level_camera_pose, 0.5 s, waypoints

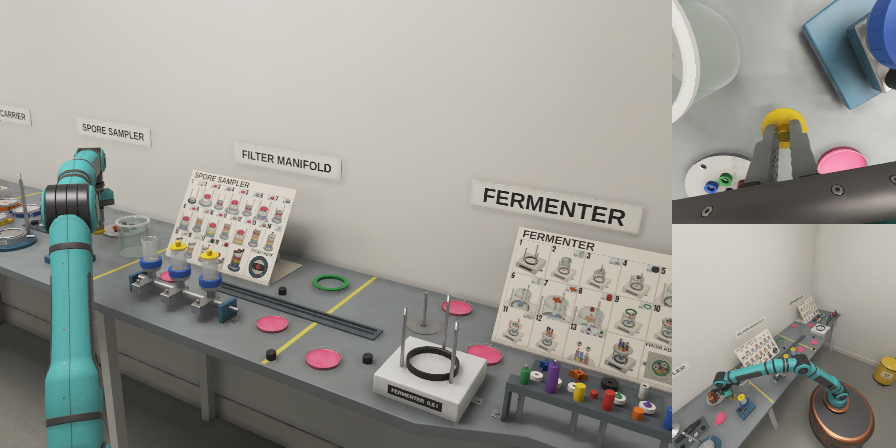R -775 662 1819, 0 100 0, -78 0 -62, 13. Base. Camera 745, 1 33 94, 100 -3 0
R306666705500600500422500438013 B500500500

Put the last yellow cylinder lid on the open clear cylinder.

R335637665500600500423500436009
